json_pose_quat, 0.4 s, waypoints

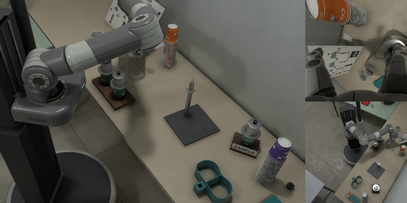R 340 594 221, 22 45 -86, -37 -78 -50, 152, tips 0 -108 167, 30 110 169, 0 95 175, -30 108 169. Base. Camera 530 -823 1217, -6 69 -73, 99 15 6
{"arm": {"position": [0.340, 0.594, 0.221], "rotation": [0.254, -0.942, 0.211, -0.058], "gripper": 0.152, "thumb": [0.000, -0.108, 0.167], "index": [0.030, 0.110, 0.169], "middle": [0.000, 0.095, 0.175], "ring": [-0.030, 0.108, 0.169]}, "base": [0.000, 0.000, 0.000]}

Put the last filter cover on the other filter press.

{"arm": {"position": [0.340, 0.594, 0.261], "rotation": [0.255, -0.940, 0.217, -0.059], "index": [0.030, 0.100, 0.174], "middle": [0.000, 0.105, 0.170]}}
